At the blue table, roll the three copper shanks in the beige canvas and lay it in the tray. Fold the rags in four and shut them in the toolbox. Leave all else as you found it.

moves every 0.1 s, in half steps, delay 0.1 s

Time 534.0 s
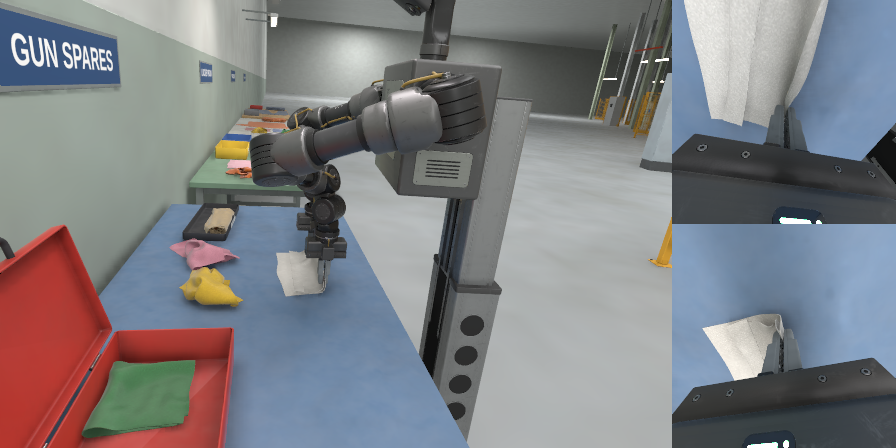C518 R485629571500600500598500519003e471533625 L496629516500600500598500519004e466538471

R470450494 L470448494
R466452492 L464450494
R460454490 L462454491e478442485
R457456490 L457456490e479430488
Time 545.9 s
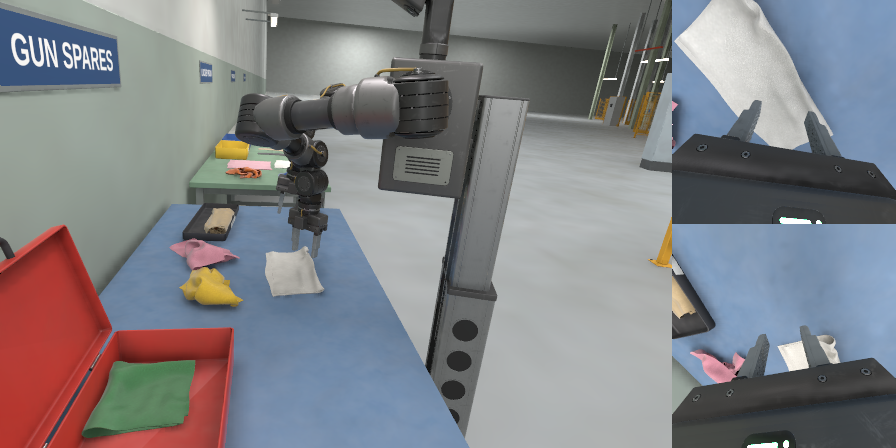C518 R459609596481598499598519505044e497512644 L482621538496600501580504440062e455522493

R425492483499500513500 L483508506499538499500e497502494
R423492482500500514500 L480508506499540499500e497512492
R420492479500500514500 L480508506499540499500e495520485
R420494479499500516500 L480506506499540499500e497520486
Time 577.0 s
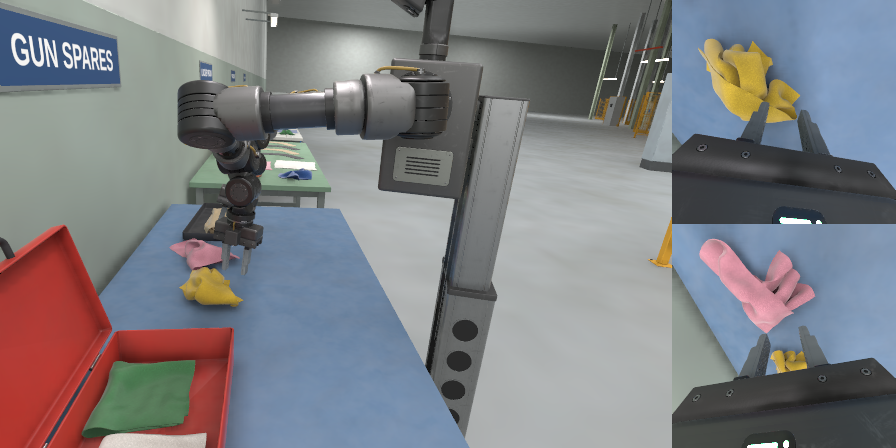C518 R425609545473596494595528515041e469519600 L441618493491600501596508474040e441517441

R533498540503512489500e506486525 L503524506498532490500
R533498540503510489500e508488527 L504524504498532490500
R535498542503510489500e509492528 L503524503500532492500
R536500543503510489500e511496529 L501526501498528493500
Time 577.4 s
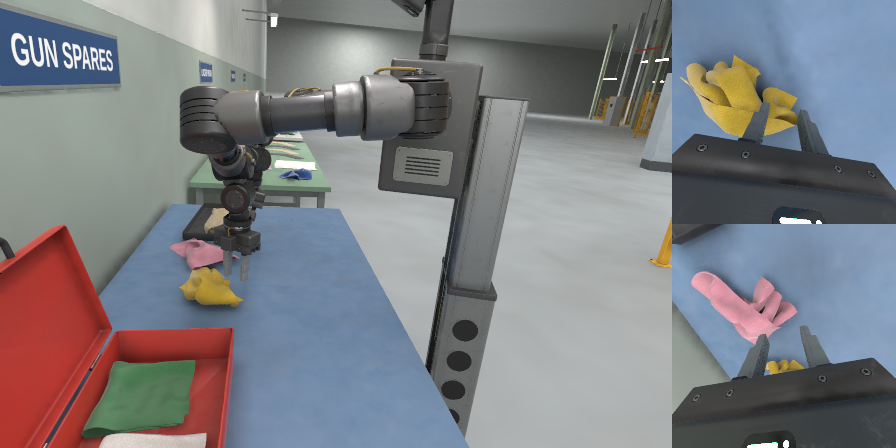C518 R432609554480598498598520507044e471518605 L442624494499600501587502451040e442520443

R538500544 L501530499498516496500
R536500546 L501530499
R541500547 L500532500
R541500547 L500532503
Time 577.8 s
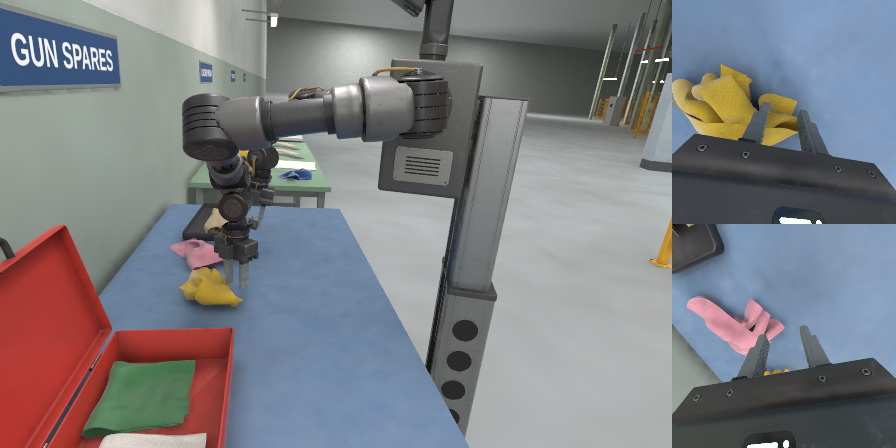C518 R440609563482598499598518506044e474517614 L441630494500600500585500447040e442524444

R533500540 L501528501500500500500
R525502529 L501522499
R513500515
hold
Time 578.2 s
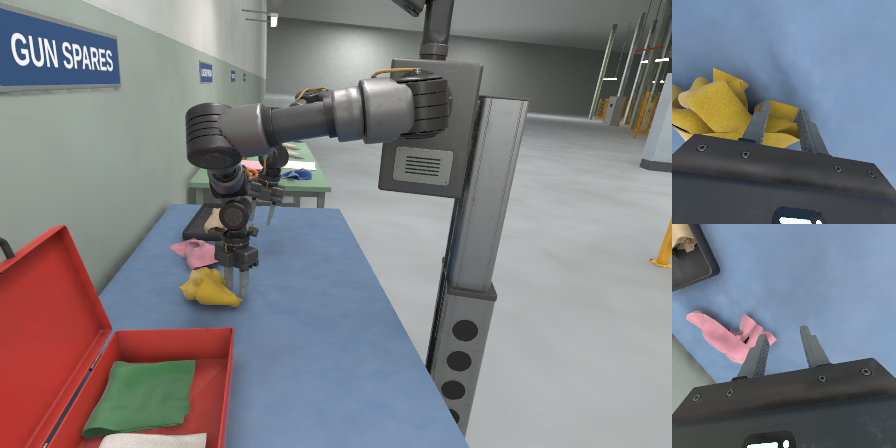C518 R444609568482598499598518506044e478517621 L442634494500600500585500447040e443527445

hold
L500500500
hold
hold
L500504500
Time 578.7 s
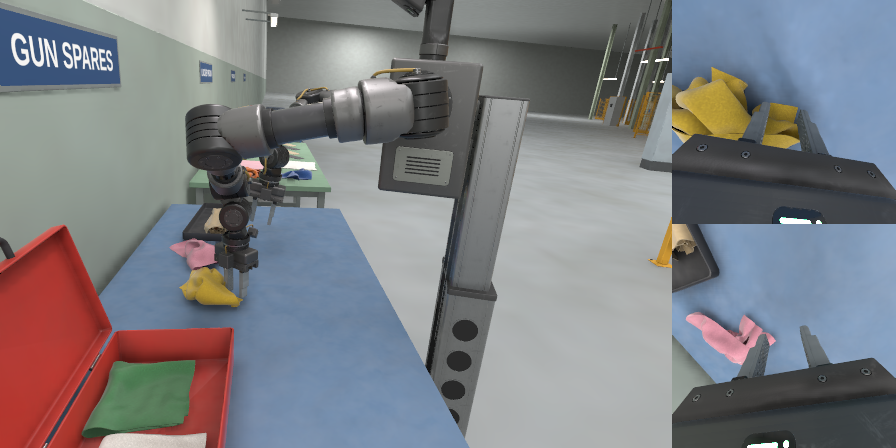C518 R444609569482598499598518506044e478517621 L442634494500600500585500447040e443527445

L500508500
L499514499
L497512500
L497510500
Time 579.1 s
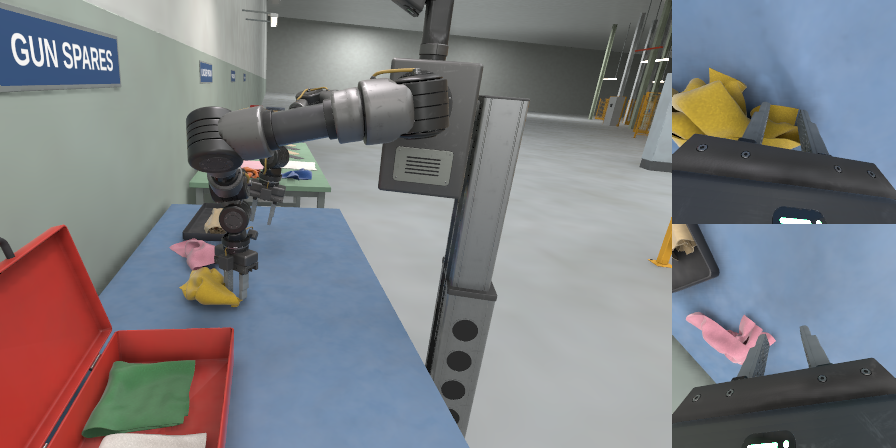C518 R444609568482598499598518506044e478517621 L441636494500600500585500447040e443529445

L500506500
hold
hold
hold
hold
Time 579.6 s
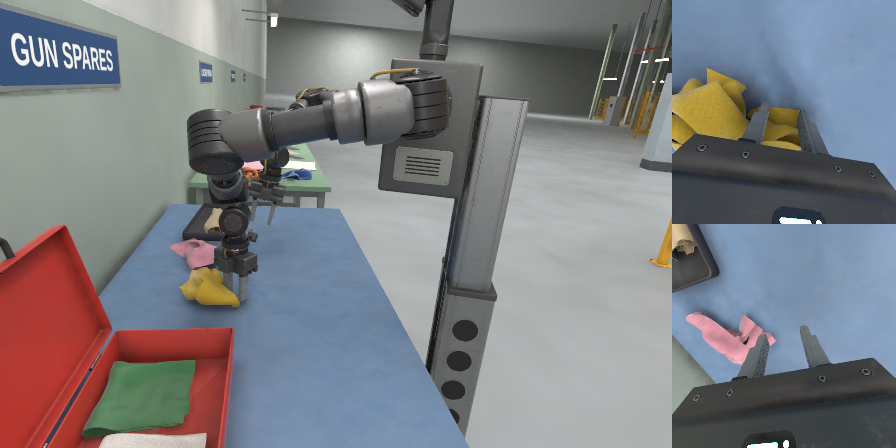C518 R444609568482598499598518506044e478517621 L441637494500600500585500447040e443529446

L500502500
L500506500
hold
L501506501500502500497
L500506500500502500496
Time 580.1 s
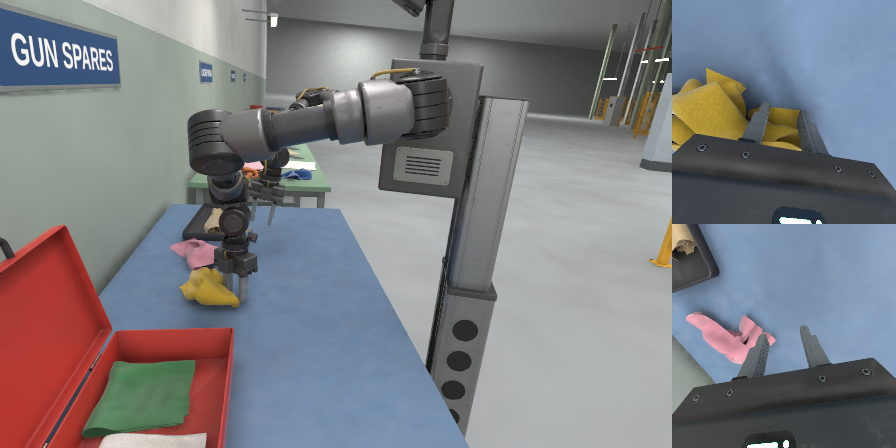C518 R444609568482598499598518506044e478517621 L441637494500600500584500446040e444530446

L500506500500500500492
hold
hold
hold
L501504499501500499495
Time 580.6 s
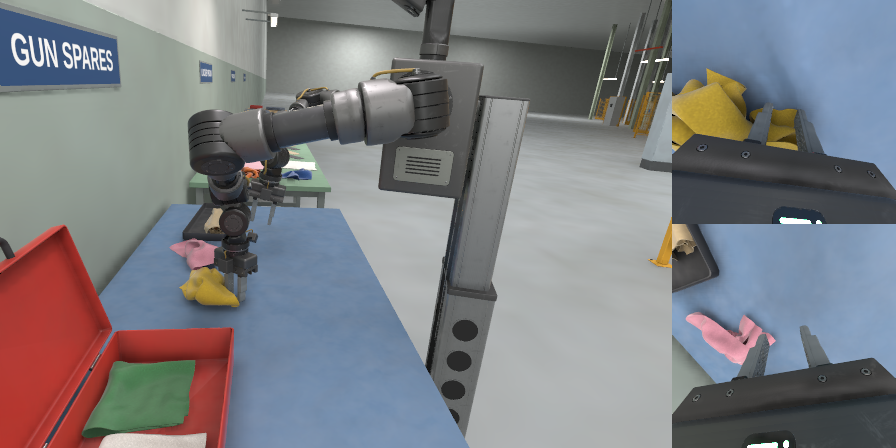C518 R444609568482598499598518506044e478517621 L441637494500600500585500447032e444530446

hold
hold
L500506500
L500506500500500500494
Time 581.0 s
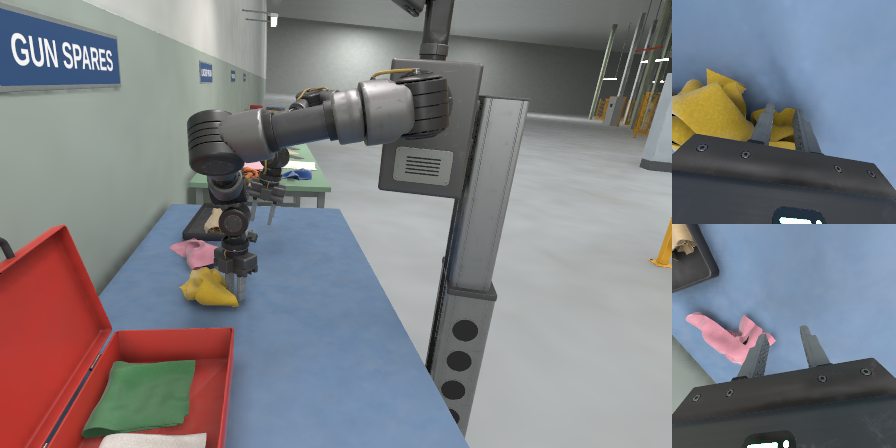C518 R444609568482598499598518506044e478517621 L441637494500600500585500447027e444530445

hold
hold
hold
L501504499500500500494
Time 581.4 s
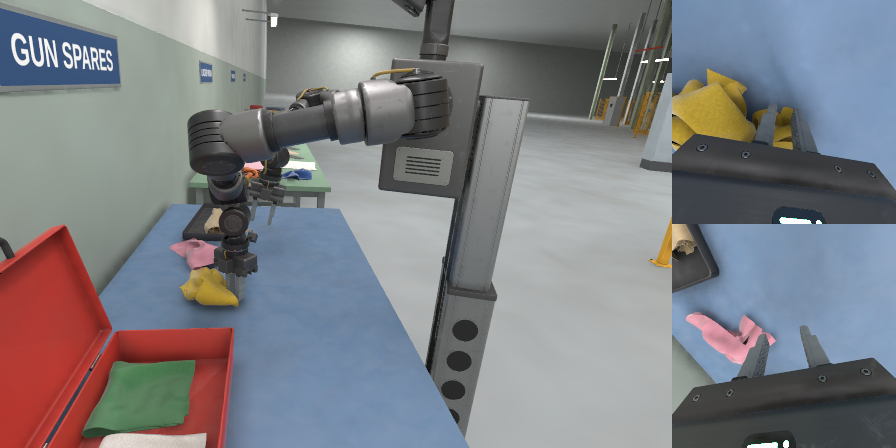C518 R444609568482598499598518506044e478517621 L441637494500600500584500446016e444530445

hold
L501506499
hold
L501506499499500499495
L501504499
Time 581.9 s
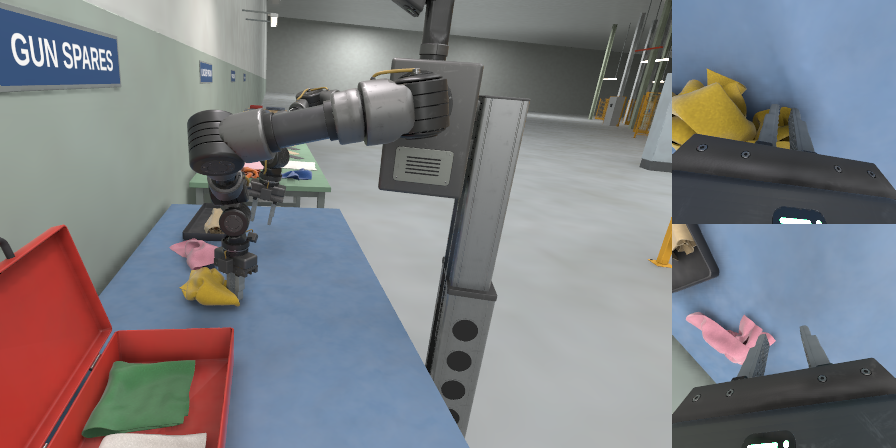C518 R444609568482598499598518506044e478517621 L441637494500600500584500446012e444530446

hold
L500506500
L501506499500500500496
hold
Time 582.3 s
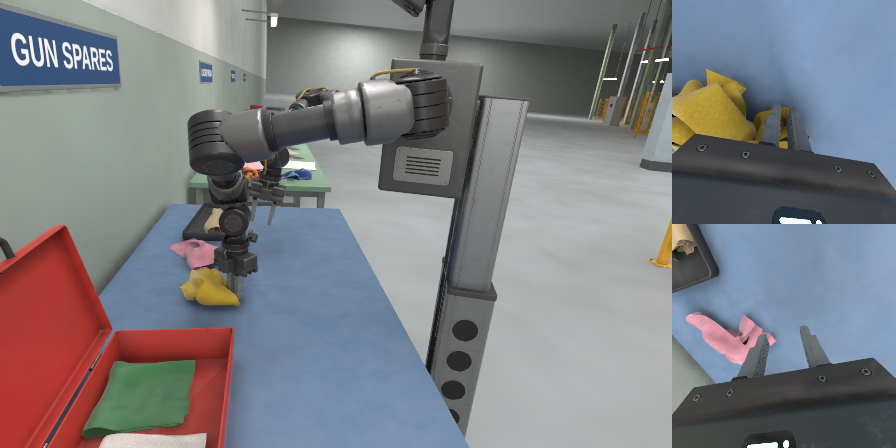C518 R444609568482598499598518506044e478517621 L441637494500600500584500446006e444530446

L501504499501500499503
L501506499
L501506499500500500495
hold
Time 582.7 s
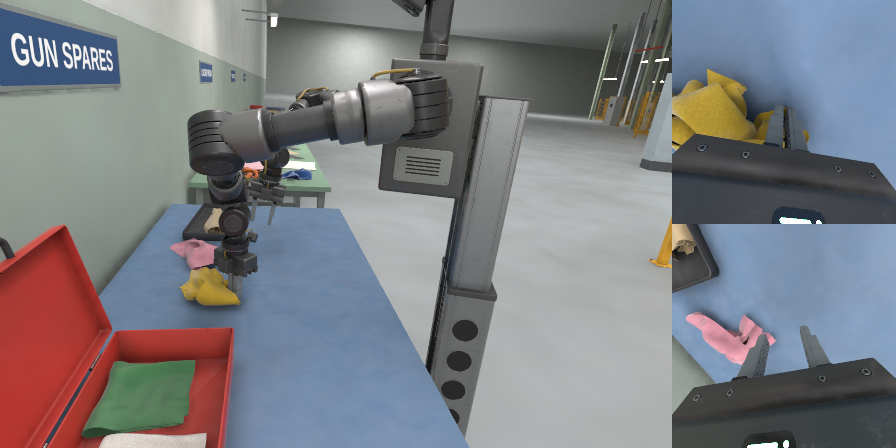C518 R444609568482598499598518506044e478517621 L441637494500600500584500446006e444530445

hold
L501504499
hold
hold
L503488500
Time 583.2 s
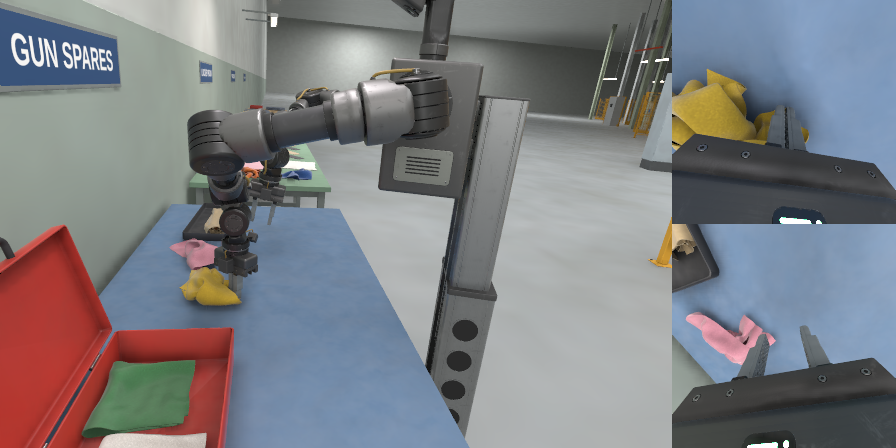C518 R444609568482598499598518506044e478517621 L441637494499600500584500446002e444530446

L506476500
L506456500501500499500
L506444500
L504434501
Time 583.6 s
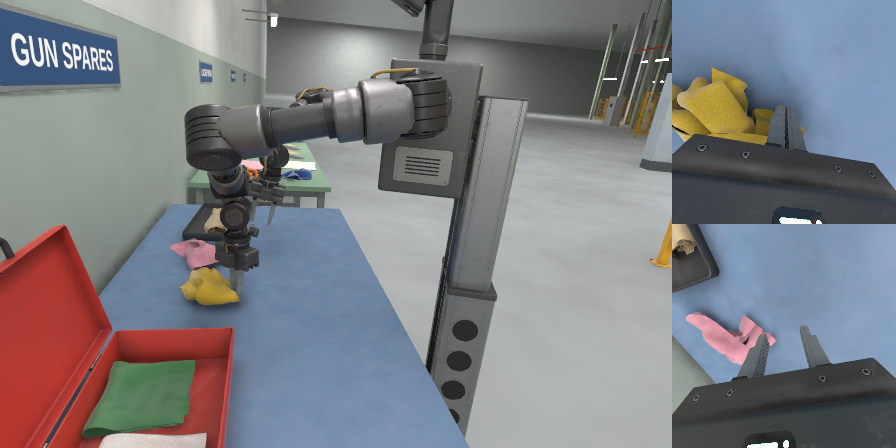C518 R444609568482598499598518506044e478517621 L442630494500600501584501446002e442525443

L504436501
L503436500500500500500
L501436501501500501500
L503436500502500504500e496452490
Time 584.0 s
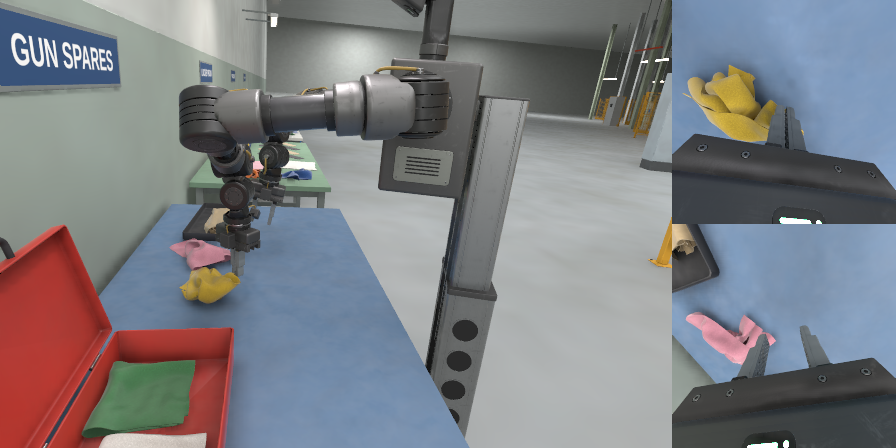C518 R444609569482598499598518506044e478517621 L443617494499600501584501446002e441517441

L503436500e496448493
L501436499502500504500e497448492
L500436500
L499434501503500503500
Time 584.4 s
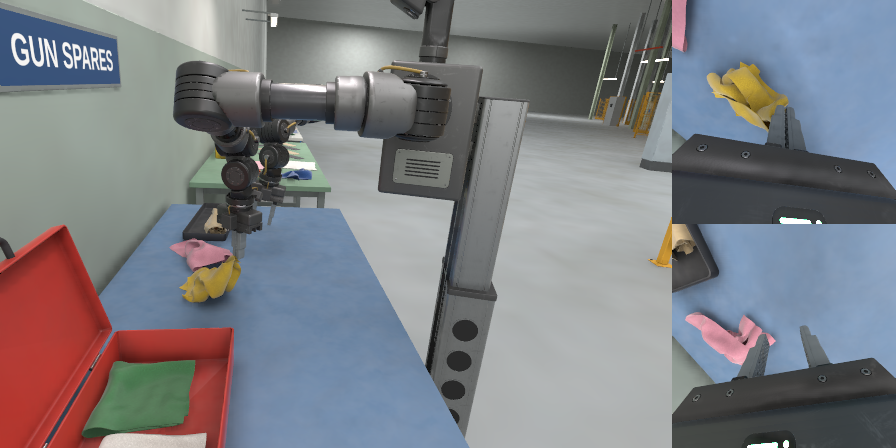C518 R444609569482598499598518506044e478517621 L443605494497600502584504446002e441507439

L497436500503500503500
L496436502504500504500
L496436502502498504500
L493436502502498504500
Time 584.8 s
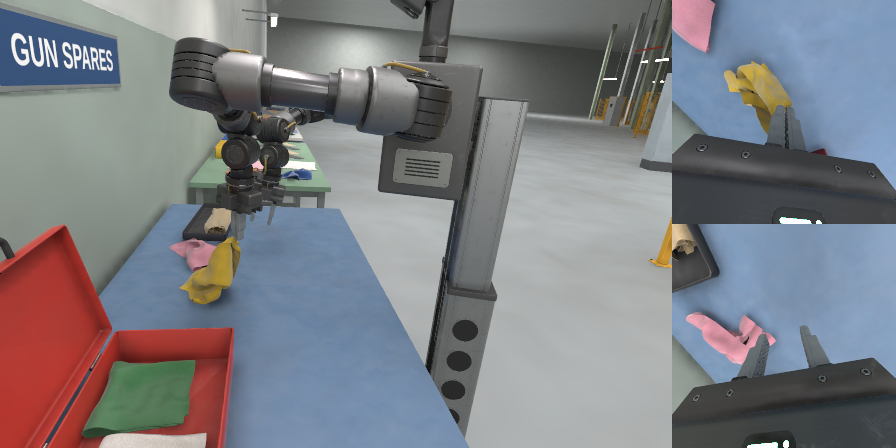C518 R444609568482598499598518506044e478518621 L442592494494600504584507447002e441498436

L492436503503500506500
L490436504
L490436504503500506500e508448491
L490436504e508448491
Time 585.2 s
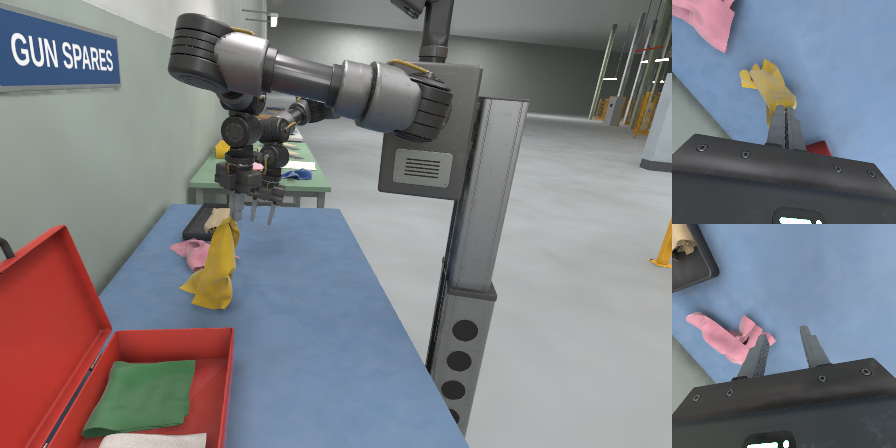C518 R444609568482598499598518506044e478517621 L440579495491599506584511447002e443489434

L492436503503500506500e514438494
L492436503e518432495
R500500500 L492436503503500506500e520436494
L490434504503500506500e518448490
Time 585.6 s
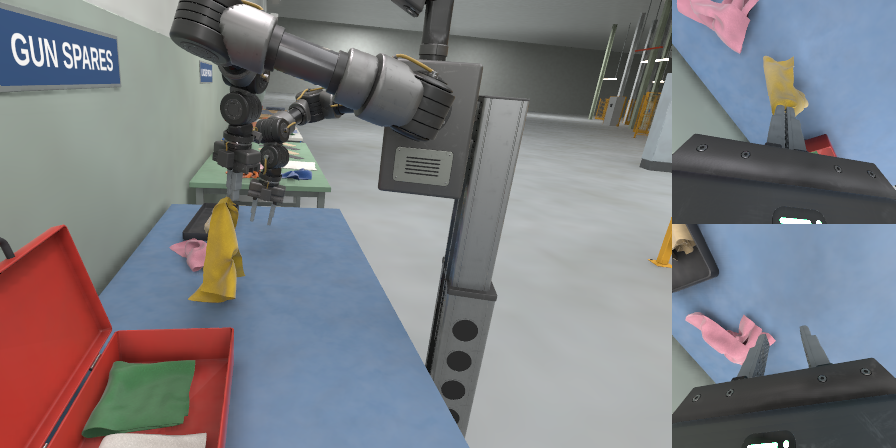C518 R444609568482598499598518506044e478517621 L439567495488599508584514447002e446477433

L493436504506500506500e518456487
L493434504504500504500
L494436503503500506500
L493436504503500506500
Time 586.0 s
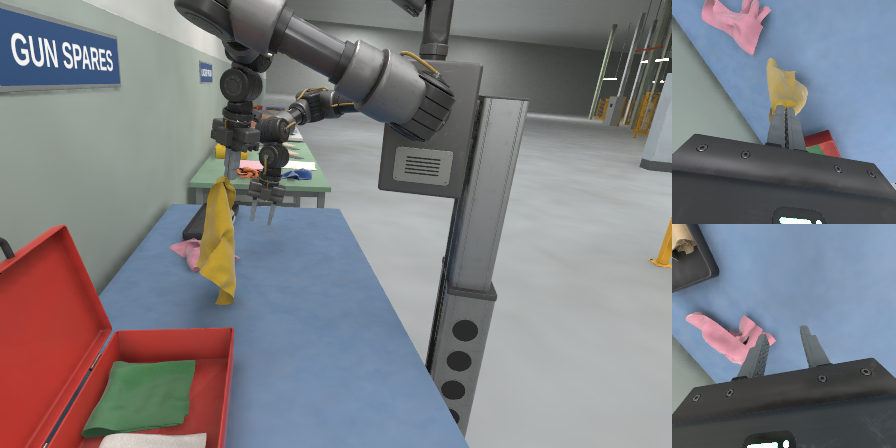C518 R444609568482598499598518506044e478517621 L437554496484598511583519448002e449468431

L493436504504500507500
L493436504504500507500
L493436504503500506500e527452492
L494448503502500504500e527452498
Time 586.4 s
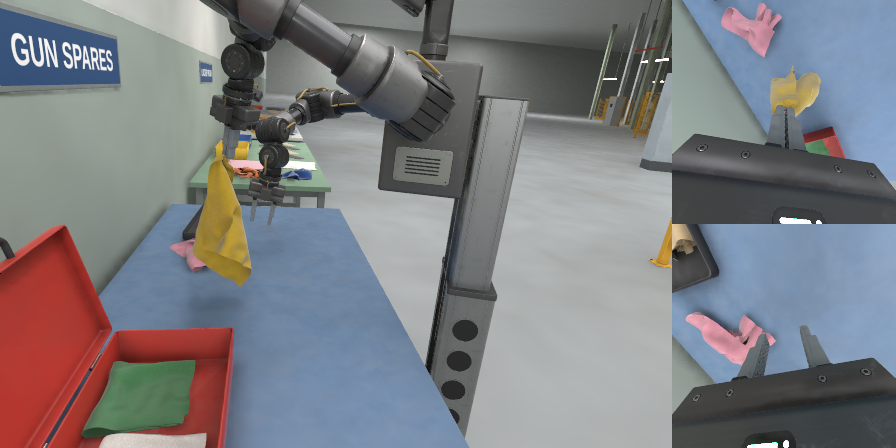C518 R444609568482598499598518506044e478517621 L436540497480597513582524448002e453461429

L497462503502500504500e524460498
L499482501e513480498
Le506492500
hold
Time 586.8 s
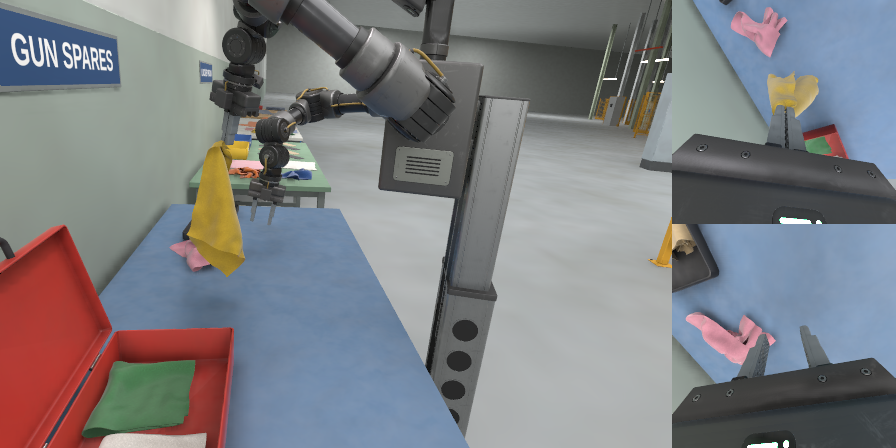C518 R444609568482598499598518506044e478517621 L435537497479597514582525448002e457455429

L500500500
hold
L501498501
hold
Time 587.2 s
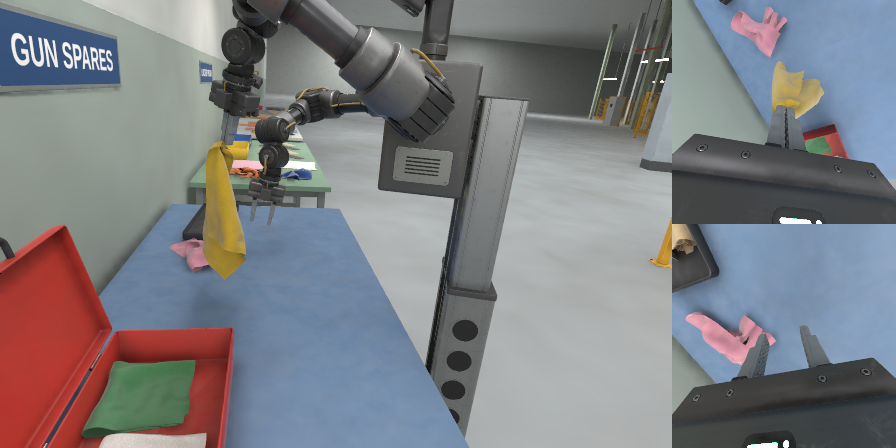C518 R444609568482598499598518506044e478517621 L435537497479597514582525448002e457455429

hold
hold
hold
hold
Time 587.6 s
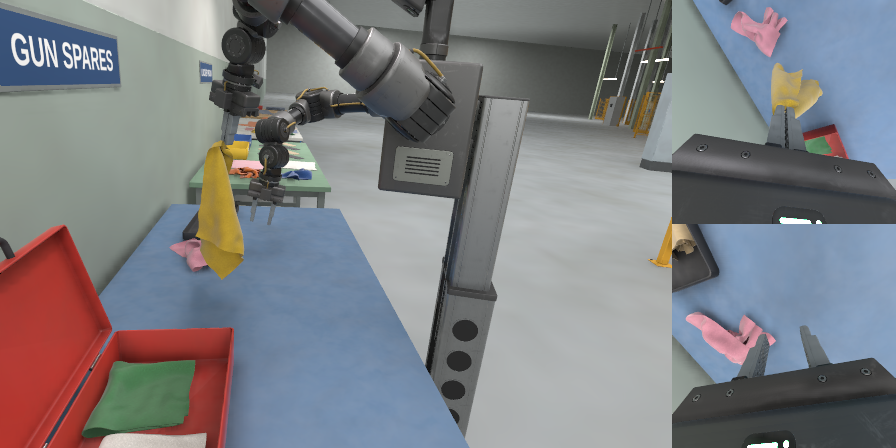C518 R444609568482598499598518506044e478517621 L435537497479597514582525448002e457455429

hold
hold
hold
hold
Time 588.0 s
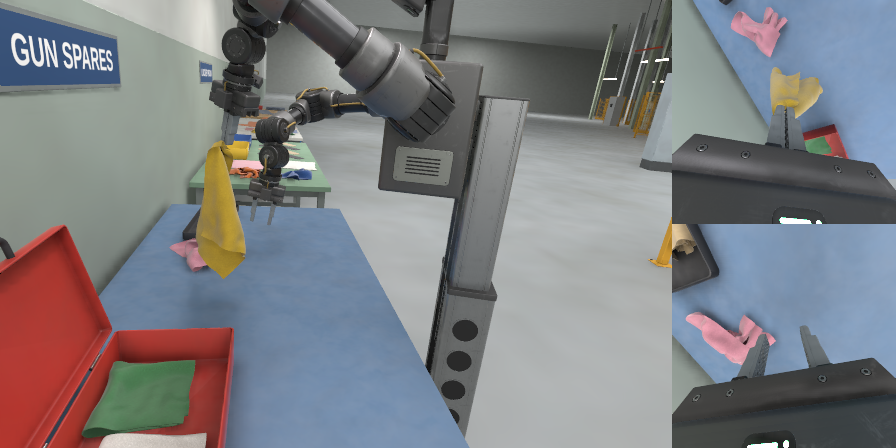C518 R444609568482598499598518506044e478517621 L435537497479597514582525448002e457455429

hold
hold
hold
hold
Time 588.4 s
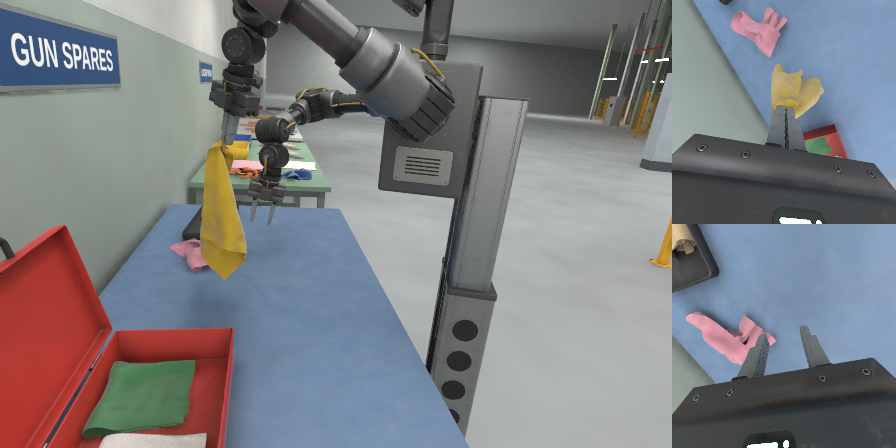C518 R444609568482598499598518506044e478517621 L435537497479597514582525448002e457455429

hold
hold
hold
hold
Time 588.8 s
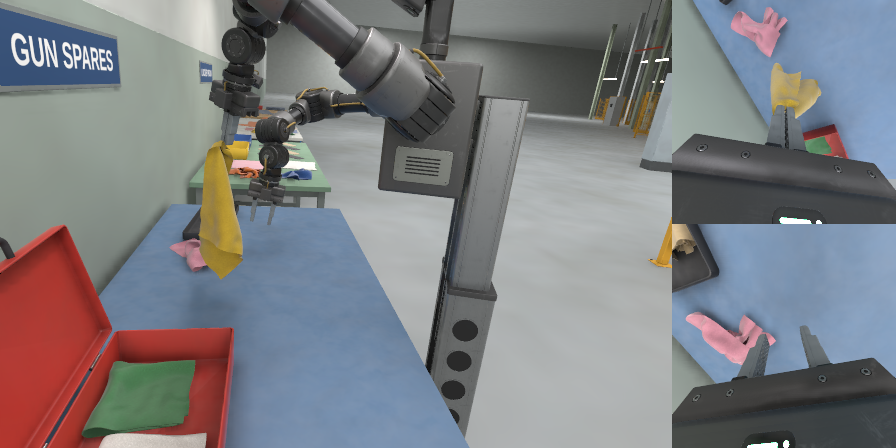C518 R444609568482598499598518506044e478517621 L435537497479597514582525448002e457455429

hold
hold
hold
hold
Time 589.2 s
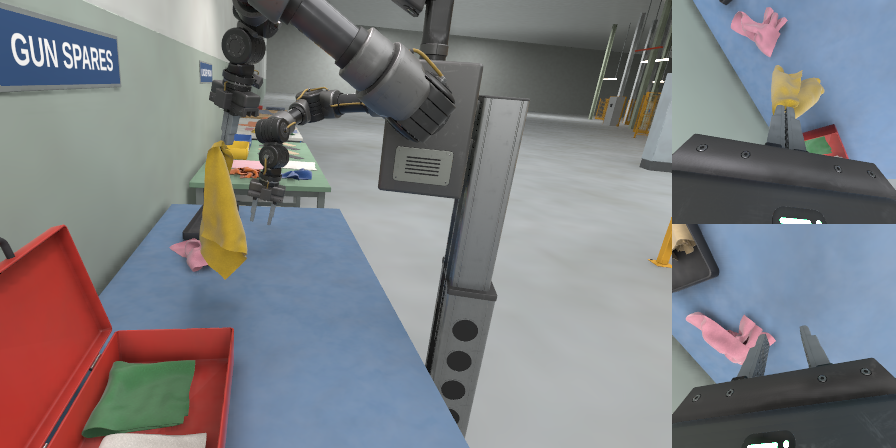C518 R444609568482598499598518506044e478517621 L435537497479597514582525448002e457455429

hold
hold
hold
hold
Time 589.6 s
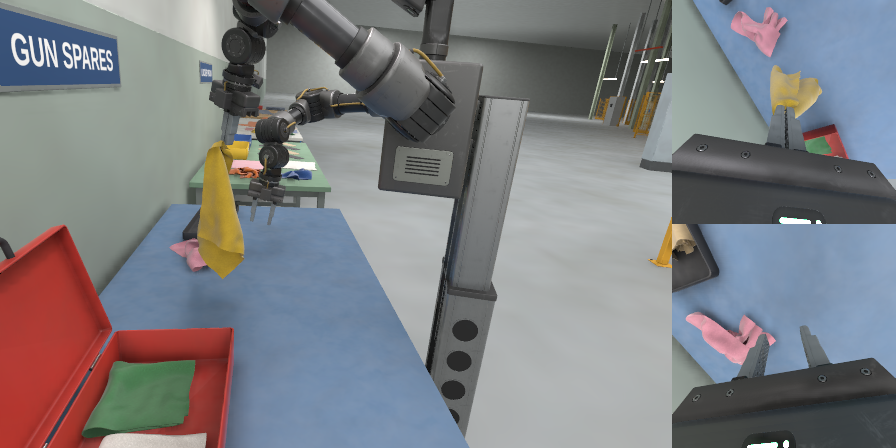C518 R444609568482598499598518506044e478517621 L435537497479597514582525448002e457455429

hold
hold
hold
hold
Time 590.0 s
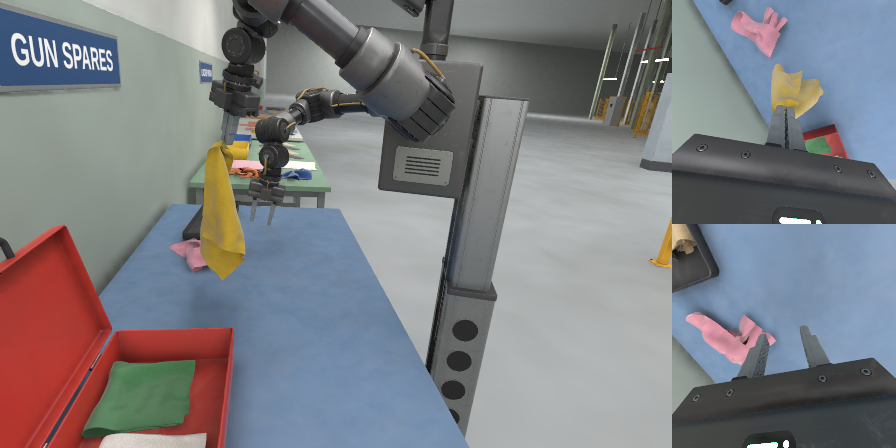C518 R444609568482598499598518506044e478517621 L435537497479597514582525448002e457455429

hold
hold
hold
hold
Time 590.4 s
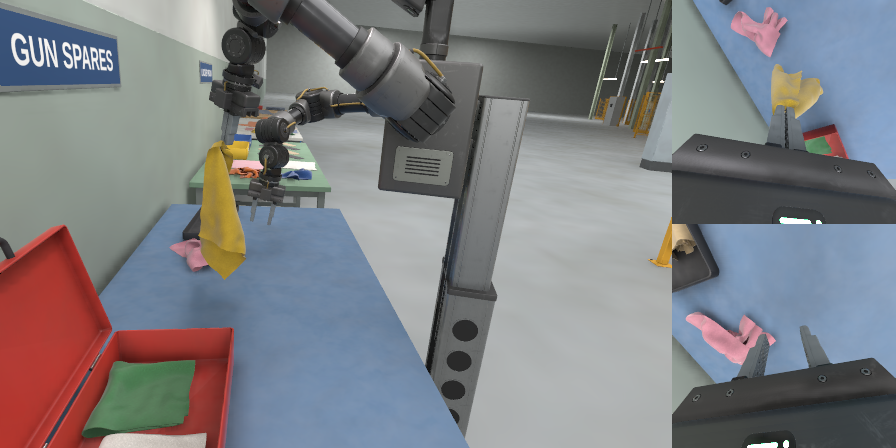C518 R444609568482598499598518506044e478517621 L435537497479597514582525448002e457455429

hold
hold
hold
hold
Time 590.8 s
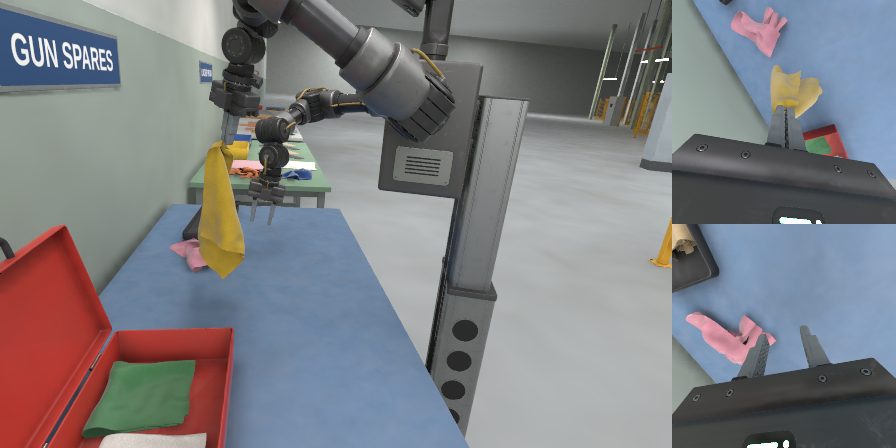C518 R444609568482598499598518506044e478517621 L435537497479597514582525448002e457455429

hold
hold
hold
hold
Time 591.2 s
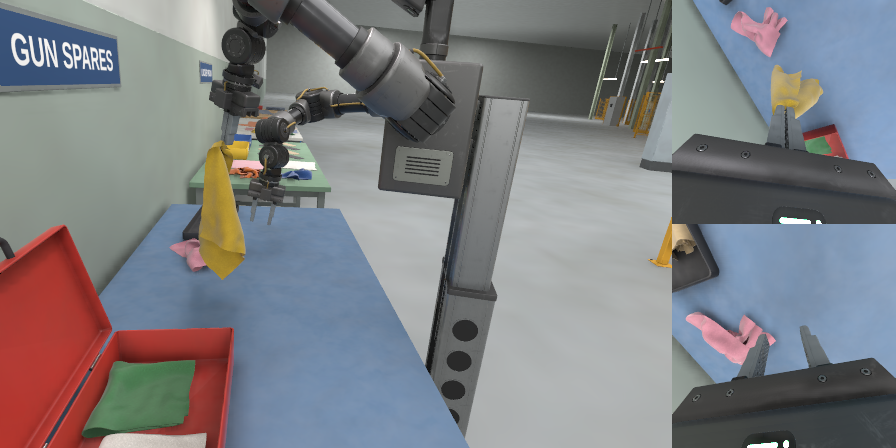C518 R444609568482598499598518506044e478517621 L435537497479597514582525448002e457455429

hold
hold
hold
hold
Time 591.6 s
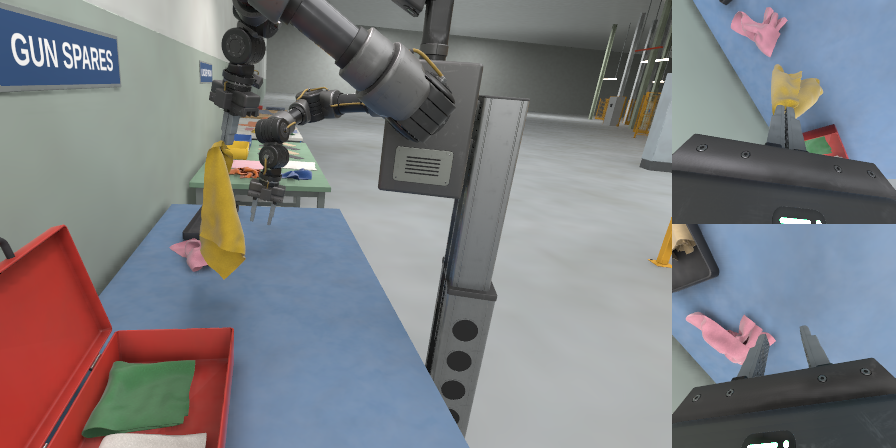C518 R444609568482598499598518506044e478517621 L435537497479597514582525448002e457455429

hold
R505496515 L508500527
R511492535 L515500553500500497500
R514490558 L526502586498500496500
R519490570 L532504603496500496500
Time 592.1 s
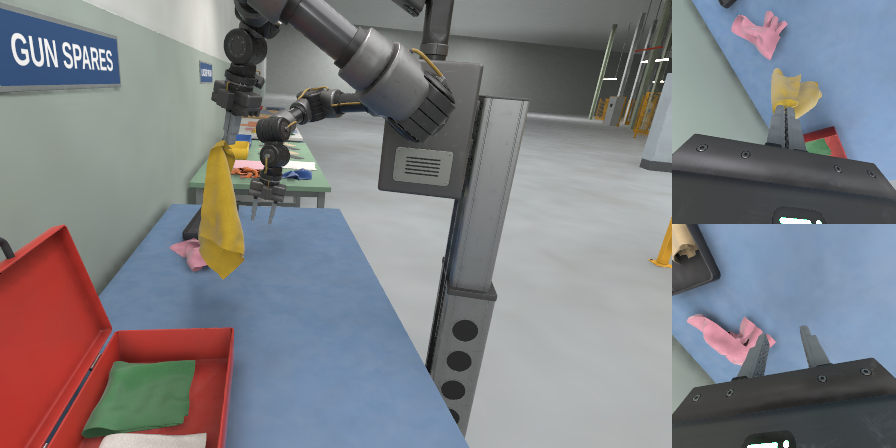C518 R445608572482598499598518506044e481516626 L437537503480597514582524448002e456455437

R520488572 L536508604496500496500e502494607
R520488566 L536510590
R518490556 L534510569498500496500
R517492546 L535512550498500496500
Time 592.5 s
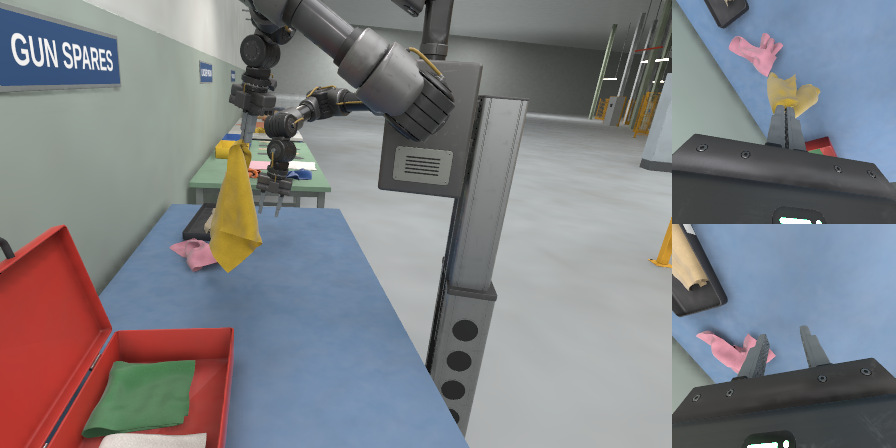C518 R449606586482598499598518506044e489514636 L444539523482598511583521448002e456454457

R515494539 L536516535498500496500
R516496535 L537524522498500496500
R518498534 L538544509498500496500
R518500531 L541564498498500496500
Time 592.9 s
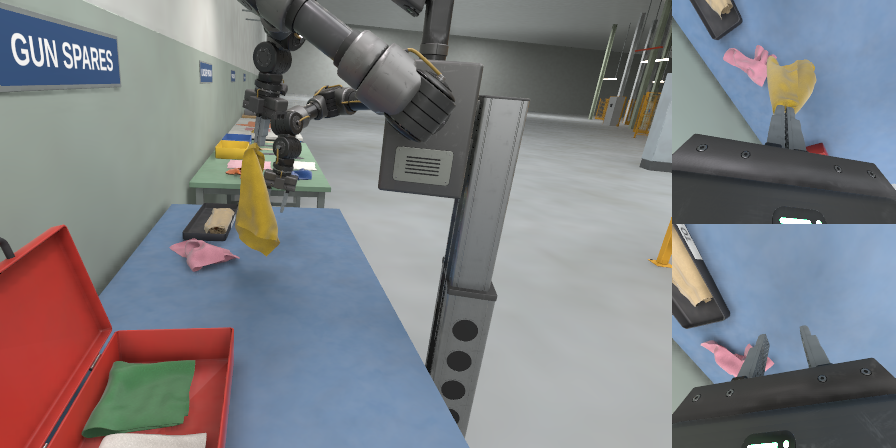C518 R452605594482598499598518506044e495514642 L451542529485598509583517448002e456457464

R516500524 L538580489498500496500
R515500519e516492515 L535588484e479548516
R509500511 L528586480
R504500504 L523578473499500499500
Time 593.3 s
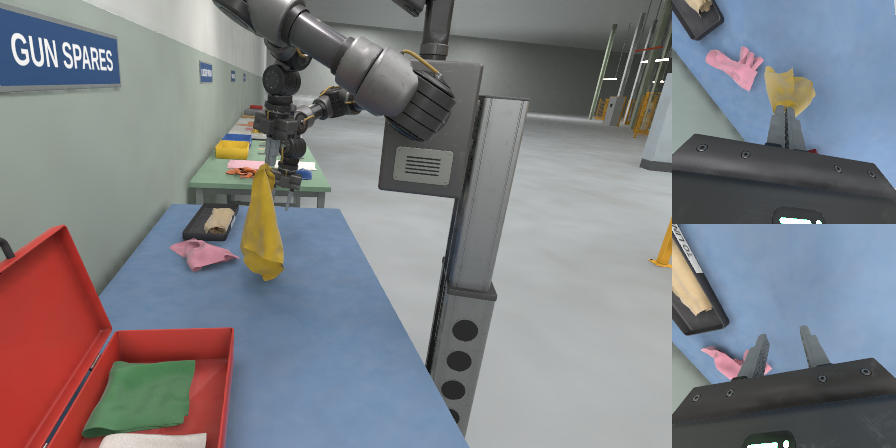C518 R455605599482598499598518506044e499513646 L459560527488599509584515448002e452467467

R504500496 L519568466
R504500490 L517562456
R504500482 L519558446
R505500477 L517556439
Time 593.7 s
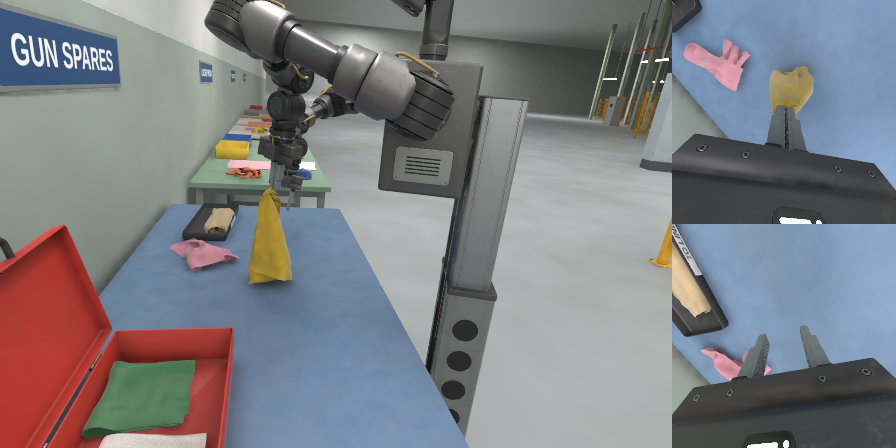C518 R456605598482598499598518506044e498513645 L462571520488599508584514447002e448475465

R505498474 L520556433
R506498473 L520556430
R506500470 L521556429e482538461
R506500467 L520556427
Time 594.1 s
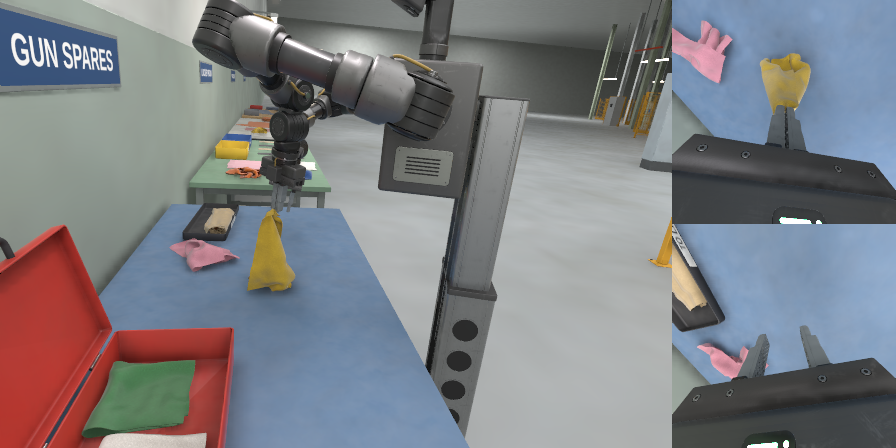C518 R457605593482598499598518506044e495513642 L465583507488599508584514448002e444484457

R506500464 L517554430
R508500463 L517554433
R506500459 L517556433
R505500452 L518558435
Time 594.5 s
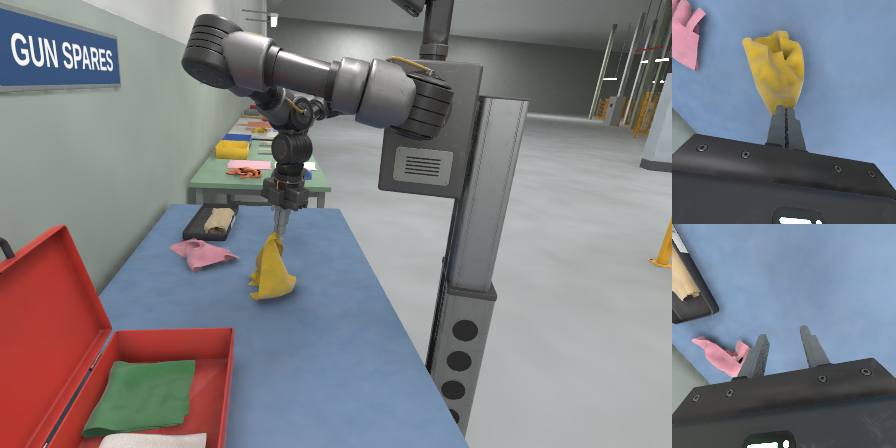C518 R458605585482598499598518506044e491514638 L469595492488599508584514448002e441494449

R503500445 L518560435
R503502436 L518560435
R503502431 L518558435
R503504425499500499500e453498433 L518556435
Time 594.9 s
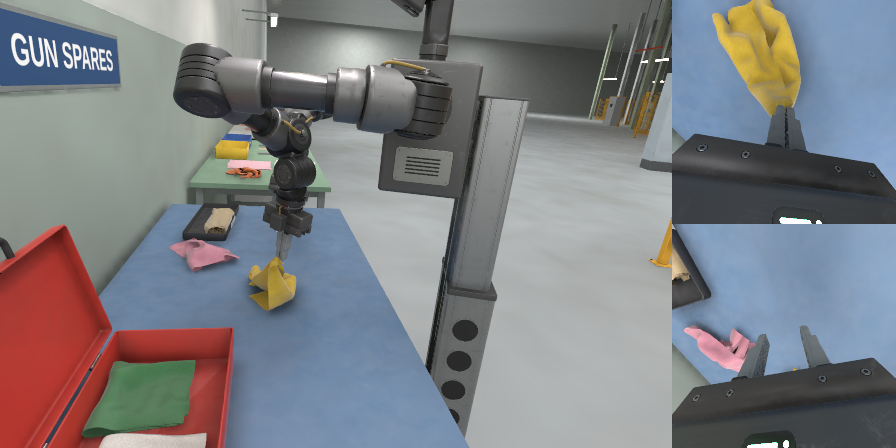C518 R459605575482598499598518506044e483516629 L472605481488599508584514447002e441508439

R503504425e450480425 L517554436
R503502422e452480420 L516550437e522572408
R504502421e457492420 L513544440e529566403
R507502421 L513540440
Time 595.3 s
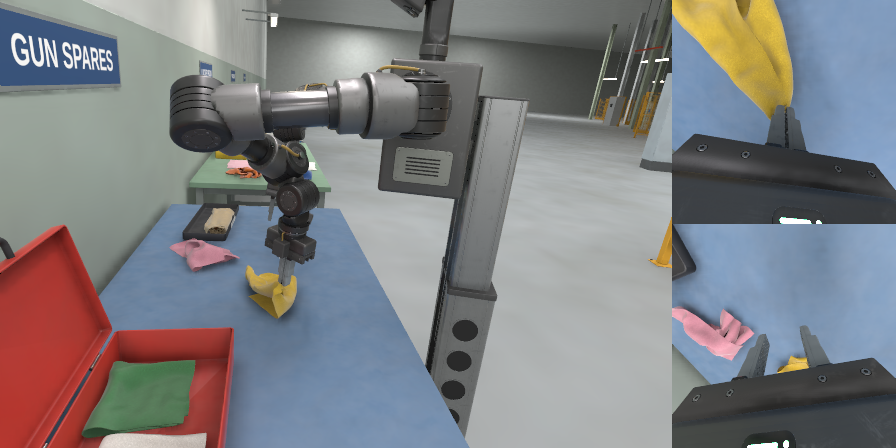C518 R459606558483598498598517506044e474513614 L476616467489599508584514447002e444521422

R508504422e467502422 L513536446
R508502419500500500500e467488407 L513534449
R511504416e470488404 L512530450
R509502415e475492407 L510526452
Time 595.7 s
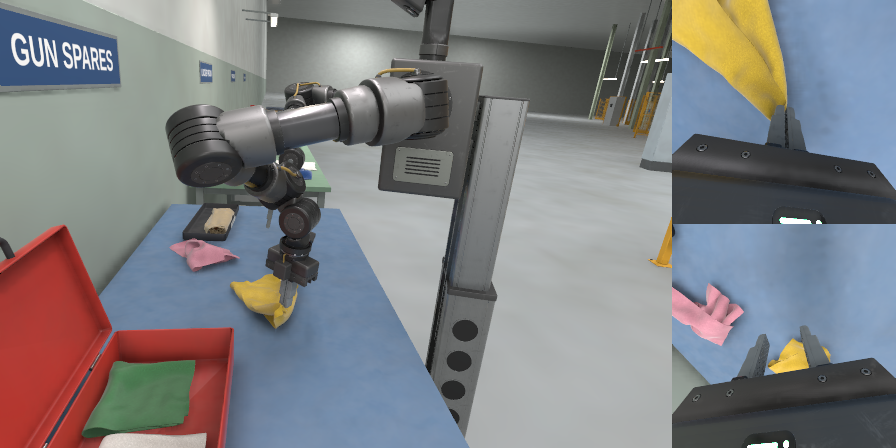C518 R460607544483598499598517506044e467512597 L478622458488599508584514447002e452528406

R510502429 L509520462
R507502449 L507512476
R504502476 L503506489
hold
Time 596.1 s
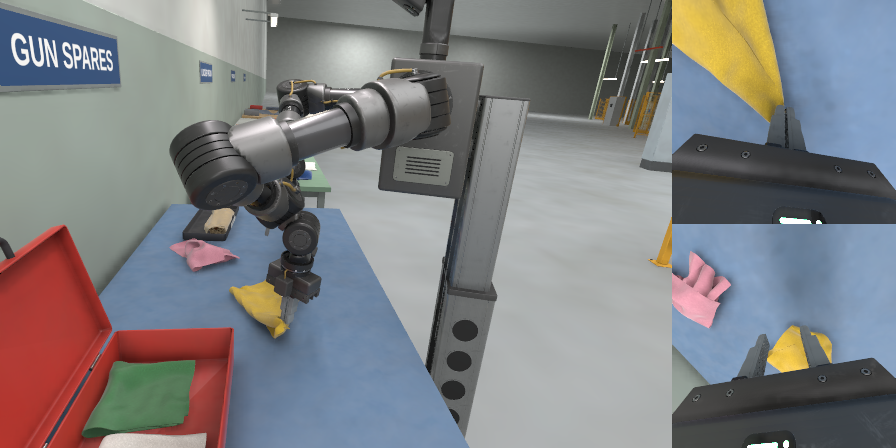C518 R462607531483599499598517506044e465513586 L479626451488599508584514447002e457530396

hold
hold
L500500500
R500504492501500499503
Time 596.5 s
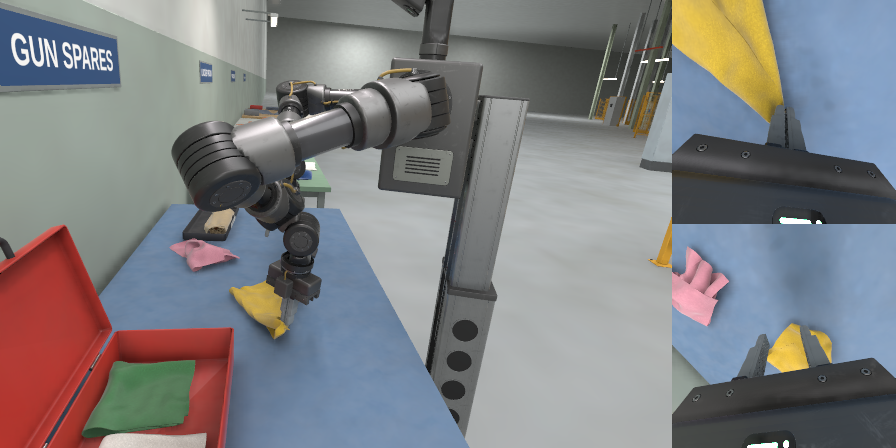C518 R462607531483598499598517506044e465513586 L479626451488599508584514447002e458530396

R497510480501498496500
R494520463501496493506
R489526448501494490500
R490530438501492487504
